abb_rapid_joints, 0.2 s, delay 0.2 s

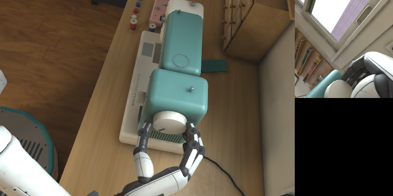R joints 23 48 88 68 107 -93, 729 31 228, -5 100 -2, 97 6 25, 78, tips 21 16 177, 29 116 178, 6 116 178, -17 109 173, -39 111 155. Torso joints 434. Camera 645 -261 797, 2 54 -84, 97 19 15
MoveAbsJ [22.7,48.1,87.5,68.5,107.2,-93.1], vmax, fine, tool0;
g_MoveTo 78.4;
Set_thumb [20.7,16.0,176.9];
Set_index [29.4,115.9,178.2];
Set_middle [5.6,115.5,178.3];
Set_ring [-17.4,108.8,172.7];
Set_little [-39.1,110.8,154.9];
Set_torso [434.4];

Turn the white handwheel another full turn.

MoveAbsJ [21.5,57.3,78.4,63.4,129.6,-134.2], vmax, fine, tool0;
g_MoveTo 63.5;
Set_thumb [21.6,18.8,176.9];
Set_index [29.9,112.3,178.0];
Set_middle [5.5,111.6,178.2];
Set_ring [-17.4,108.6,172.7];
Set_little [-39.1,110.7,154.9];
